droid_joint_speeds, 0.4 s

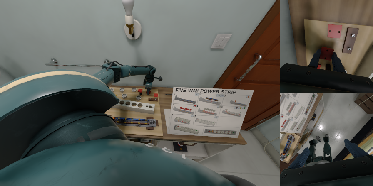R joints 134 48 -104 111 -57 98 -118, 368 -196 437, 0 0 -100, 0 -100 0, 110. L joints 64 48 -81 53 82 -71 -49, 537 439 43, 0 0 -100, -81 -59 0, 35. Torso joints 450. Base. Head 47 45. Camera 85 60 601, 48 52 -70, 73 -68 0

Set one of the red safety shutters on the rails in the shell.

[0.00, 0.00, 0.00, 0.00, 0.00, 0.00, 0.00, 0.00, -0.01, 0.64, -0.04, 1.42, -0.15, -0.11, 0.91, 0.77, 0.000, 0.000, 0.000, 0.000, 0.00, 0.00]
